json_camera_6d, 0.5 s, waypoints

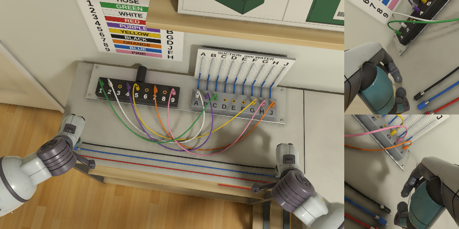R 390 175 1016, 33 36 87, 15 -93 33, 3, tips 24 42 133, 26 76 135, 9 54 93. L -353 77 1056, -32 28 90, -13 93 -34, 4, tips 24 -41 133, 27 -75 135, 9 -55 92. Base. Camera 1094, -1 -35 -94
{"right": {"position": [0.390, 0.175, 1.016], "rotation": [-0.931, -0.024, 0.364, 0.153, -0.931, 0.330], "gripper": 0.003, "thumb": [0.024, 0.042, 0.133], "index": [0.026, 0.076, 0.135], "middle": [0.009, 0.054, 0.093]}, "left": {"position": [-0.353, 0.077, 1.056], "rotation": [0.937, 0.231, 0.261, -0.135, 0.930, -0.341], "gripper": 0.004, "thumb": [0.024, -0.041, 0.133], "index": [0.027, -0.075, 0.135], "middle": [0.009, -0.055, 0.092]}, "base": [0.000, 0.000, 0.000]}

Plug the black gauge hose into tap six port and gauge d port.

{"right": {"position": [0.388, 0.184, 1.036], "rotation": [-0.925, -0.004, 0.380, 0.143, -0.930, 0.338], "gripper": 0.003, "thumb": [0.024, 0.041, 0.133], "index": [0.026, 0.076, 0.135], "middle": [0.008, 0.054, 0.093]}, "left": {"position": [-0.352, 0.087, 1.076], "rotation": [0.932, 0.238, 0.272, -0.135, 0.928, -0.347], "gripper": 0.004, "thumb": [0.025, -0.040, 0.133], "index": [0.027, -0.075, 0.135], "middle": [0.008, -0.055, 0.092]}, "base": [0.000, 0.000, 0.000]}
